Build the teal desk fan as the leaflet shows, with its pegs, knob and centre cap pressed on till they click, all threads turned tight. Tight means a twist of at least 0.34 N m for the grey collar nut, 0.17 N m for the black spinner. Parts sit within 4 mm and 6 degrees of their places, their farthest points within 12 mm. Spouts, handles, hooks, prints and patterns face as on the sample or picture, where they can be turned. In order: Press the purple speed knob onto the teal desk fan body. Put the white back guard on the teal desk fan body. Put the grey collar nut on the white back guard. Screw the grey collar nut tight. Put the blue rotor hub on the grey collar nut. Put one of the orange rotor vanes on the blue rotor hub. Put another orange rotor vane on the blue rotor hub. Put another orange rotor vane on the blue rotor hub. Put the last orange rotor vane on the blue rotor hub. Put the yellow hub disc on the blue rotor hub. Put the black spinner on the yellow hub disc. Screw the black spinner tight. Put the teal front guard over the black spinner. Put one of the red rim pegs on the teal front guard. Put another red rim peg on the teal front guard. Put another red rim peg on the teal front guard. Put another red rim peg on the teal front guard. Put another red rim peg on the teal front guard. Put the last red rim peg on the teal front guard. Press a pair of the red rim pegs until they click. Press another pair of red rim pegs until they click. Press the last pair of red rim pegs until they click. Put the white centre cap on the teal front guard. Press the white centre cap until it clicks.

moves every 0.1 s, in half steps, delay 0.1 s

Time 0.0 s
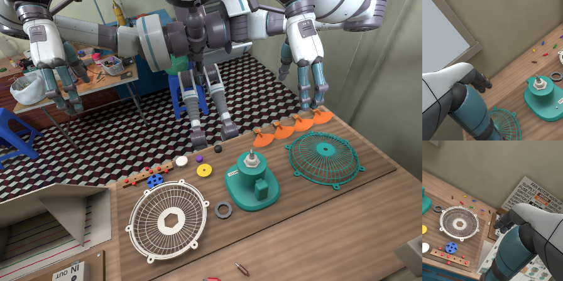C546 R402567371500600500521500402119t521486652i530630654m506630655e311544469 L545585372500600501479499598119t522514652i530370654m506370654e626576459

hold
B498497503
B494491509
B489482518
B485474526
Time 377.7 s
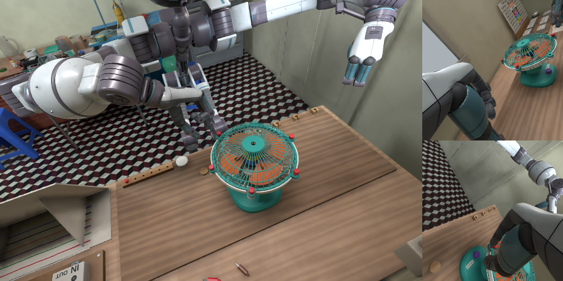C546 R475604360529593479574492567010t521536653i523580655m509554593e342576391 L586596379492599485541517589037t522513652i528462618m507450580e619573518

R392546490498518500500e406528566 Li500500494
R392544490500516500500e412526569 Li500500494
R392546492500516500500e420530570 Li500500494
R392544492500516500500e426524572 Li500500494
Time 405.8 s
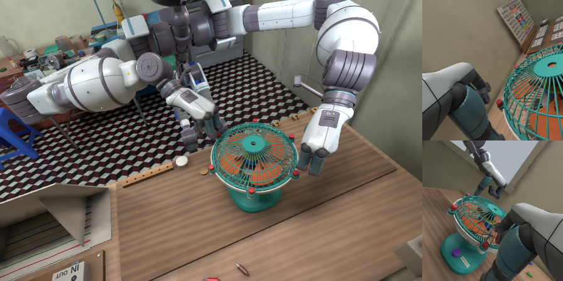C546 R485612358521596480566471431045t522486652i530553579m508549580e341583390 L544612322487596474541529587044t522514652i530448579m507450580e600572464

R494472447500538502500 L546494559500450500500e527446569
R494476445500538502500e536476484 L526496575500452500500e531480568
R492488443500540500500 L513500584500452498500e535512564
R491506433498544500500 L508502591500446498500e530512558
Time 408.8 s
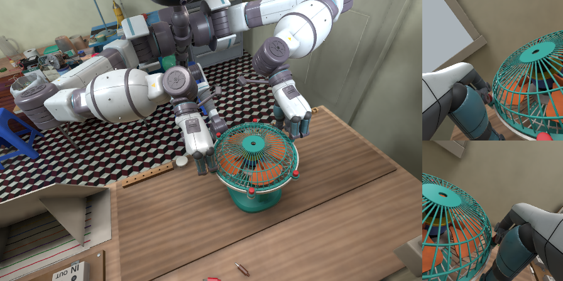C546 R481619332506596472516471405045t522486652i530553579m508549580e359584381 L545619354512596474463529589044t522514652i530448579m507450580e606565478

R502526496 L503528494e500508496
R503528494 L501528494i500501502e499508494
R503530494 L501532492
R505536492 L501538492502500500500
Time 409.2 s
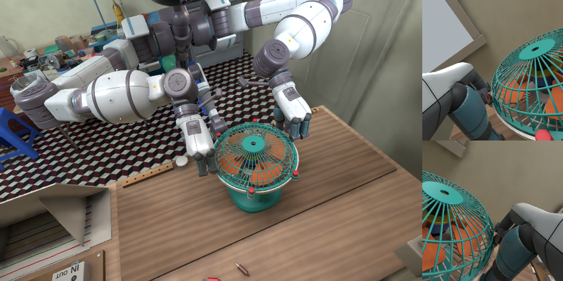C546 R481620331506596471515471406045t522486652i530553579m508549580e359584381 L545620354511596473463529588044t522514652i530448579m507450580e606565478

R505542492 L501542490i500500503
R505546492 L501548490
R505548492
hold
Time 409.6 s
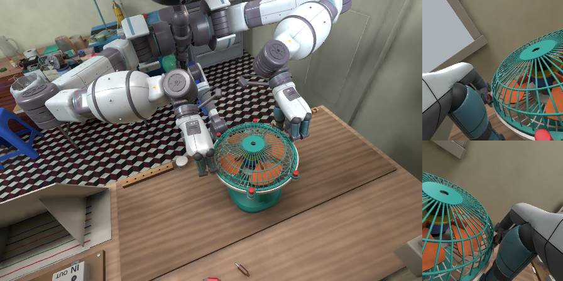C546 R481620331507595471515470406045t522486652i531554578m508549580e359585381 L545621354510595471463530588044t522514652i530448579m507450580e606566478

Ri500499501 Li499501504
hold
Ri500500501
R505540492 L501542490i499502504
R505528494i500499501 L501530492i500502504
R505508494 L501508494
R502482496e506478499 L500484496i501501503e496480500
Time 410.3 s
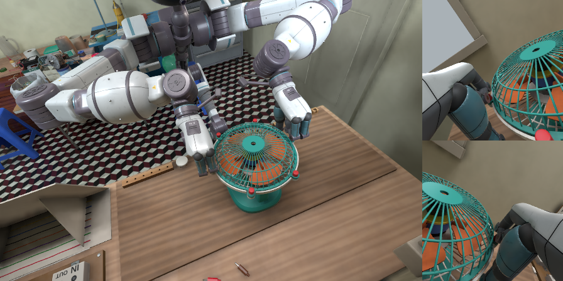C546 R481620332507595471515470406046t522486652i531555578m508549580e359585381 L545620354510595472463530588043t522514652i529449580m507450580e606566479

R502464498e506470501 L500464498i501499501e494474501
R500452502 L498454502i501498498e494470503
R499464506 L497466506
L500484502i500499498
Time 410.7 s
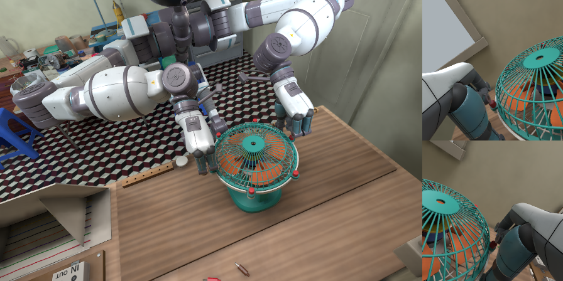C546 R482615331506596472516472405045t522486652i531554579m508549580e359581381 L545615354511596474463528588044t522514652i530449581m507450580e606562479

hold
hold
hold
hold
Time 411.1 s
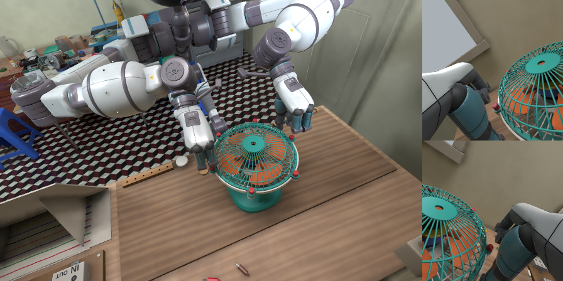C546 R482613331505596472516472405045t522486652i531554579m508549580e360580381 L545613354511596474463528589044t522514652i530448580m507450580e606561479

hold
R498500500
R498500500 L500502500
hold
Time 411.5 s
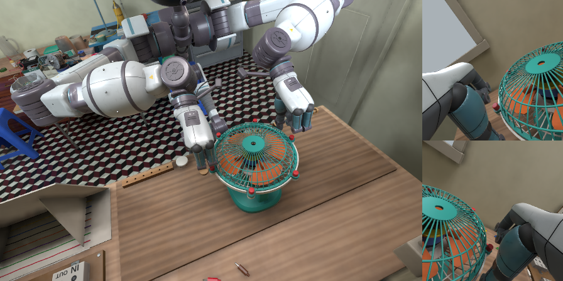C546 R482613332505596472516472405045t522486652i531554579m508549580e360580382 L545613354511596474463529588044t522514652i530448580m507450580e606561479

hold
hold
R492500485500490500500 L493496505500504500500
R486498466500476500500 L485492512500510500500
R484496440500458500500 L473482525500518500500
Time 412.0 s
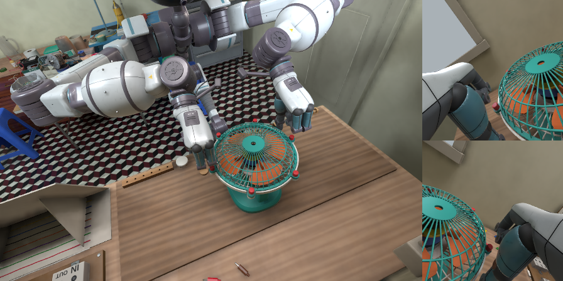C546 R481613331506596472518472406045t522486652i531554579m508549580e359580382 L545613355511596474464529589044t522514652i530448580m507450580e606561480

R496494425500444500500e454514519 L460474536500526500500
R525496418500436498500e481510508 L453470543500534500500e516494540
R557496424500434498500e519508492 L448478549500538500500e515496542
R572498429500436496500e544508481 L450494549500538502500e516502540
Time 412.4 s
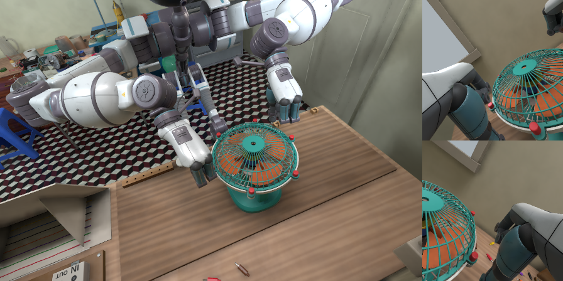C546 R481612318514596476549473417045t522486652i531554579m508549580e351582385 L537608361507596472479529593044t522514652i530448580m507450580e608561485

R575500438500438496500e559500476 L453516547502536502500
R575498462498438496500 L455526541502534502500
R579498497498438496500 L455530539502532502500
R565506517498450496500 L469528529500522502500
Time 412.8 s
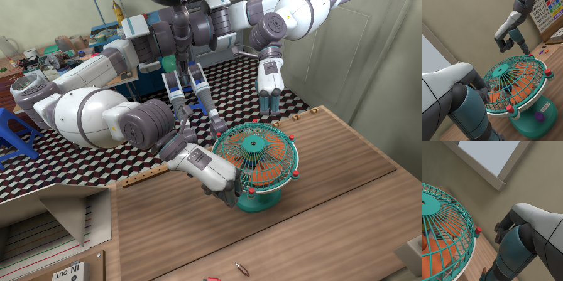C546 R496611307523596485579472445045t522486652i531554579m508549580e363583380 L527609370500596471503529596044t522514652i530448580m507450580e611562492

R540516517500470498500 L484524516500512502500
R515516508500486498500 L495518506
hold
R500502500
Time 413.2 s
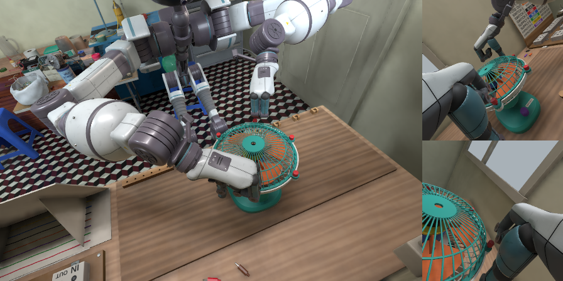C546 R505613310527596490589471465045t522486652i531554579m508549580e371588377 L523614374497596471512529595044t522514652i530448580m507450580e613566494

hold
hold
hold
hold
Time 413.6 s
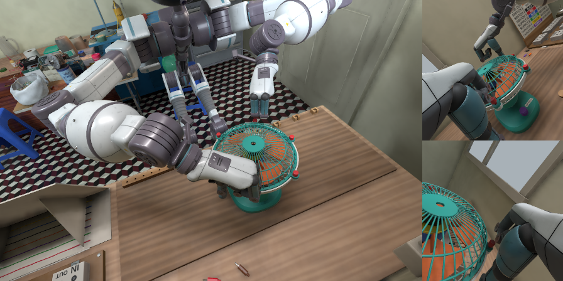C546 R506614310528596491589470466045t522486652i531554579m508549580e371589377 L523614374496596471512529595044t522514652i530448580m507450580e613566494

R500500498 L500500498
hold
hold
hold
R502508500 L500508498
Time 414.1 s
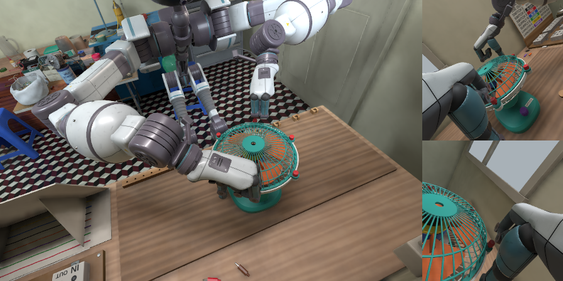C546 R506614310528596491589470466045t522486652i531554579m508549580e371589377 L523614374496596471512529595044t522514652i530448580m507450580e613566494

R502516500 L500516498
R502522500 L500522498
R502522498 L500522498
R500518500e498498500 L500518500e500502498
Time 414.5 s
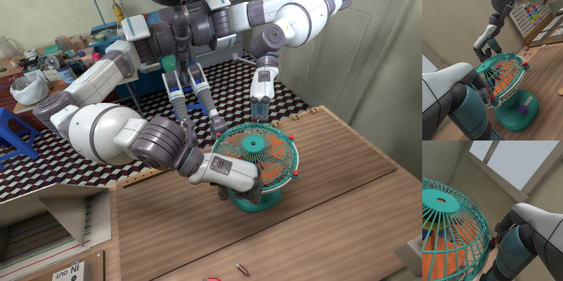C546 R506617310528596491589470466045t522486652i531554579m508549580e371590377 L523617373496596471512529595044t522514652i530448580m507450580e613567493

R500512500e498496500 L500512502
R498508500e498498500 L498508502
R498512500e502506498 L498512500i499500500
R500516498e500506500 L500518496
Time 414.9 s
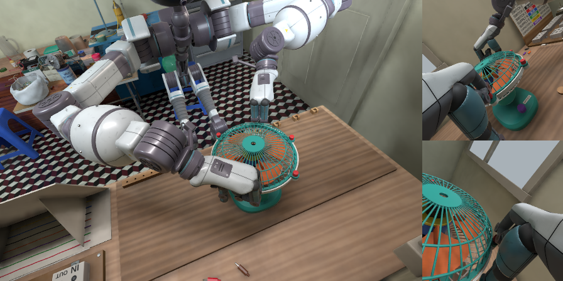C546 R506618310528595491589470466045t522486652i531554579m508549580e371590377 L523619374496596471512529595044t522514652i530448579m507450580e613568493

R500522496e500510500 L500522496i499501501
R503528494500500502500 L503526494i499501501
R503532494 L501526494
R503532494 L503532492i500501501
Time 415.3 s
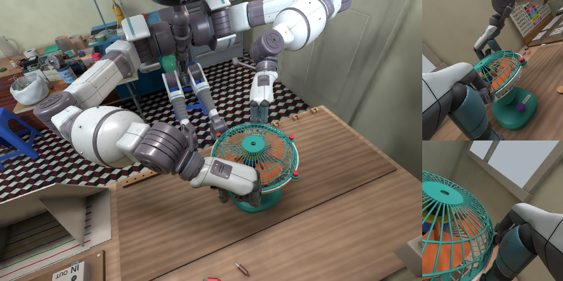C546 R506620310528595490589470466045t522486652i531554578m508549580e371591377 L523620373496595470512530595044t522514652i529448580m507450580e613569493

R503536492 L503538492i502500501
R503542490 L503542490
R505546490 L503548488i503499500
R503548490 L503548488i501499501
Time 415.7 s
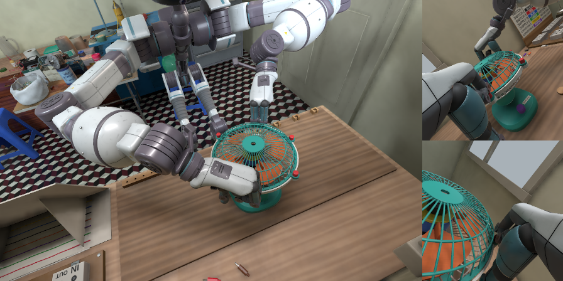C546 R506620309529595490589469466045t522486652i531554578m508549580e371592377 L523620373495595469512531594044t522514652i531448579m507450580e613570493

Ri500500501
Li498500502
Li497501503
Li496501503
R505538492 L503538490i496502504
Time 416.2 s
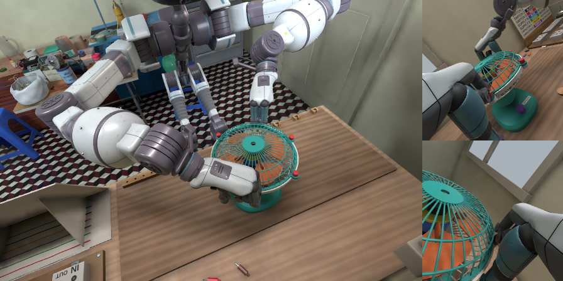C546 R506620310530595490589469466046t522486652i531555578m508549580e371593377 L523621373495595468512532594044t522514652i530447579m507450580e613571493

R503522494 L501522492i498502504
R502498496 L501498494i501502504e493480493
R502468498 L498468496i504501502e490464497
R500436500 L498438498i504498500
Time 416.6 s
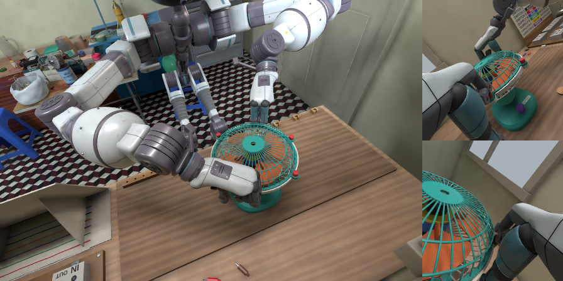C546 R506620309528595491589470466045t522486652i531554578m508549580e371592377 L523620373495595470512530595043t522514652i527450581m507450580e613569493

R500416504e506456501 L498418502i504496498
R498420504 L498422504i501498498
R500438502 L500438502i499500498
R500466498 L502464498i498501499e496496498
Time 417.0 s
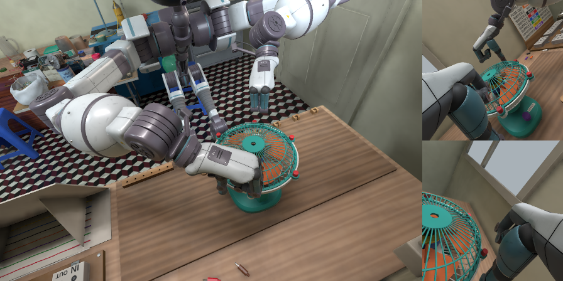C546 R506606310528595490589470466045t522486652i531554579m508549580e372584377 L522606373496596471512529595044t522514652i532447580m507450580e612562494

Le500506498
R500498498 L500500498
L500500500
hold
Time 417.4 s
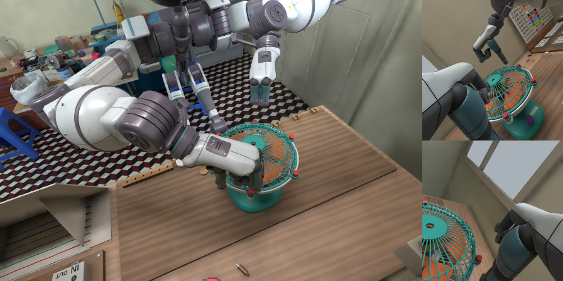C546 R506601309528596491590471466045t522486652i531554579m508549580e373583377 L523602373496596472512529595044t522514652i530448579m507450580e611561494

hold
hold
R500504498
R500504500 L500502500
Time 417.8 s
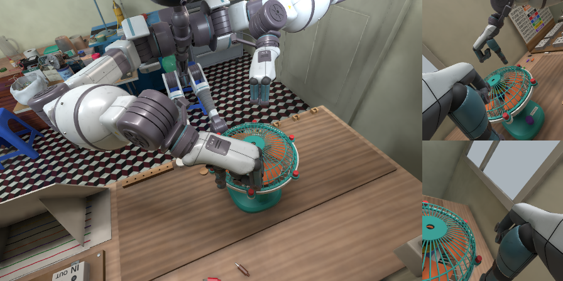C546 R506601310528596490590471466045t522486652i531554579m508549580e373583377 L522602373496596471512529595044t522514652i530448579m507450580e611561494

R500504500
hold
hold
hold
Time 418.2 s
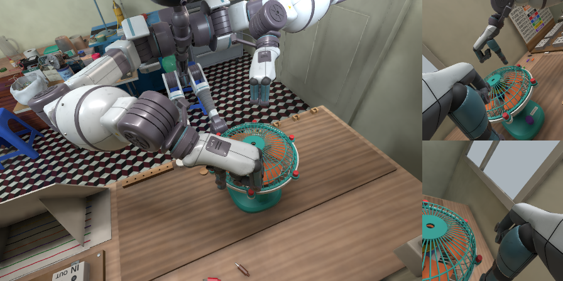C546 R506601309528596490590471466045t522486652i531554579m508549580e373583377 L522602373496596471512529595044t522514652i530448579m507450580e611561494

Ri500497504m500500501
R500500500i499492530m500499515
Ri500512563m499514549
Ri502557571m500552569
Ri504580545m501578557
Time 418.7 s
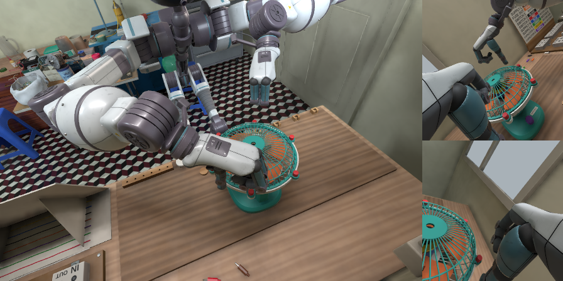C546 R506601309528596490590471466045t522486652i530551626m508551612e373583377 L522602373496596471512529595044t522514652i530448579m507450580e611561494

Rm502568527
Rm502537504
Ri500511497m501513499
hold
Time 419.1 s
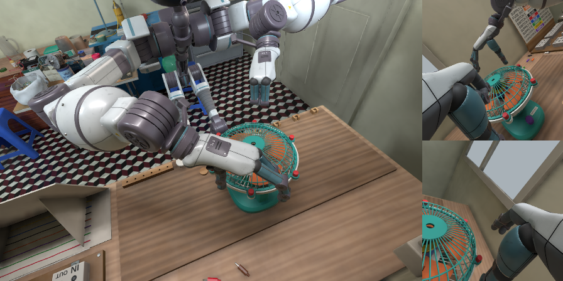C546 R506601309528596490590471466119t522486652i534625655m509627655e373583377 L522602373496596471512529595044t522514652i530448579m507450580e611561494

R498500502t500507502i500498500m500498500 L502500500
R485498512t500510502i500492501m500493500 L508500501
R469494525502502502500t500513501i500489501m500490500 L518500500502502500500
R443490544503502506500t500512500i500489500m500489500e439484519 L532498502502504498500
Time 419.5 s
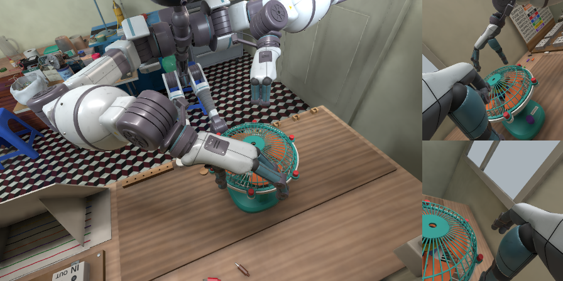C546 R504601311528596490590471466109t522494654i533622655m509625655e372583377 L524602373496596472512529595044t522514652i530448579m507450580e612562494

R427486558503502508500t500510500i500489500m500489500e422478528 L546496505502506498500
R414486567503502508500t500509500i500489500m500488500e414482533 L560494507502508500500
R412486569505502509500t500510500i500489500m500489500e413488537 L568494505504510500500
R412486569505502509500t500511500i500489500m500489500e417488539 L572494504504510498500
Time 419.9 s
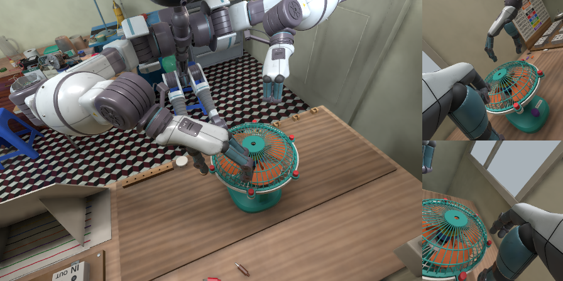C546 R490599323523597491590476464083t522506654i533608655m509611654e358580382 L533601374495596473517527595044t522514652i530448579m507450580e614564500

R412490569505502511500t500510500i500495500m500489500 L572496504504510498500
R414500571505502511500t500502500i500495500m500495500 L572494506504510498500
R419516574507502511500t500502500m500496500e425502544 L572494506504510500500
R432538573507502511500t500498500i500499500m500499500e435506541 L572494506504508500500
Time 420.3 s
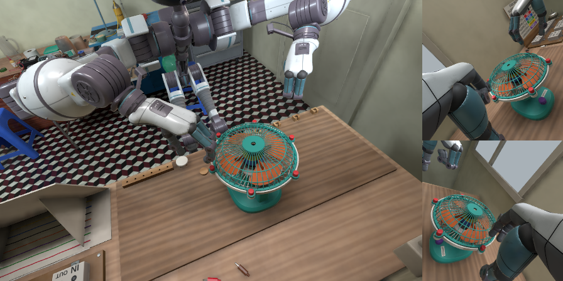C546 R472598337516598493591482462064t522515654i533600655m509600655e341578391 L547600376494597476524525594044t522514652i530448579m507450580e617567509

R444558572507502511500t500504500i500499500m500497500e437512541 L572496504504508498500
R456576570507502509500t499500500m500499500e448516536 L572494504504510498500
R463584566505502509500t500501500 L572496504504510498500
R467590565505502509500t500501500 L572498506504510498500
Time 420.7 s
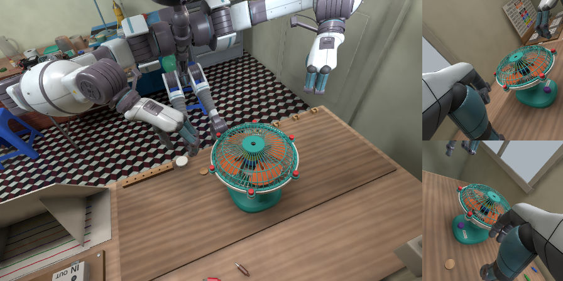C546 R461610351510599496591489460061t521517654i533599655m509598655e328580399 L562599377493597479531522593044t522514652i530448579m507450580e618570515

R467586563505502509500 L572496506504510498500e502506514
R467586563505502509500 L572494506504510498500
R467586563505502509500 L568494505504508498500
R472584557505502509500e475518523 L562494505504508498500
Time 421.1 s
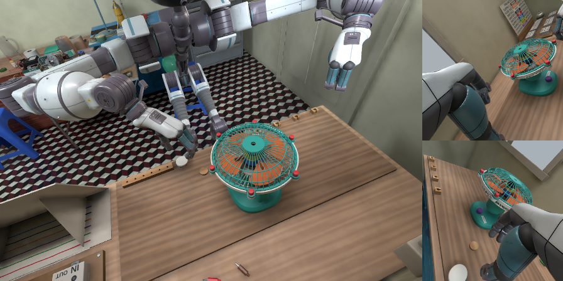C546 R454627364505600498591495458060t522517654i533599655m509598655e320586405 L576598378492598482537520591044t522514652i530448579m507450580e619572518

R475582546505502509500e476514521 L552496504504506498500
R485566527 L538498500502504498500
R495550511 L524498501502502498500
R500528502
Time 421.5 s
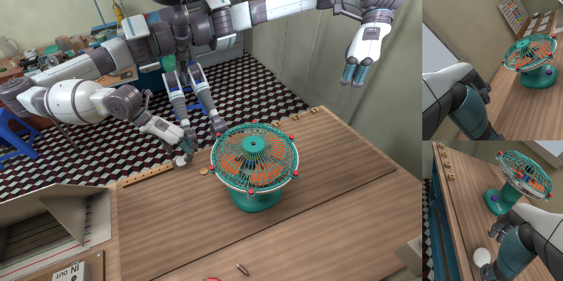C546 R450642372500600501590500457060t522518654i533599655m509598655e316589410 L585597379492598484541518589044t522514652i530448579m507450580e619573518

L504500500
hold
L500500500
hold
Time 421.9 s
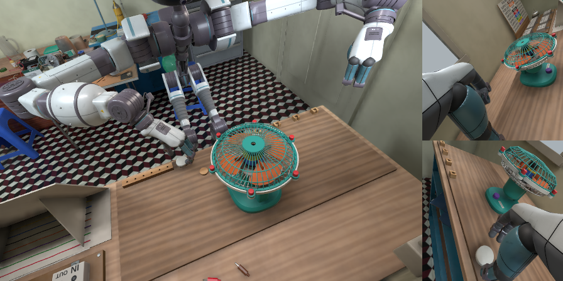C546 R450644372500600501590500457060t522518654i533599655m509598655e316591410 L586597379493599485541517589044t522514652i530448579m507450580e619573518

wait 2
R500498500 L498498500
hold
R500498500
hold
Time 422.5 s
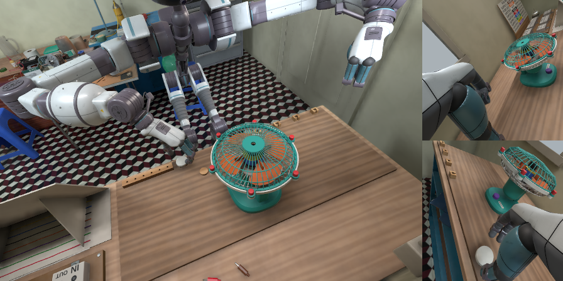C546 R450644372500600501590500457060t522518654i533599655m509598655e316590409 L586597379493599485541517590044t522514652i530448579m507450580e619573518

hold
R500510500
R500522502
R500530502
R500530500
R500528500
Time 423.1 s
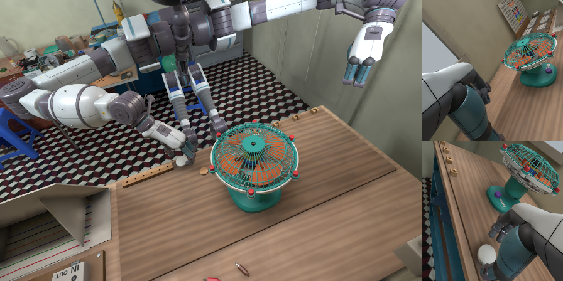C546 R450647372500600501590500457060t522518654i533599655m509598655e316592410 L586597379493599485541517590044t522514652i530448579m507450580e619573518

R500524500
R500516500
hold
hold
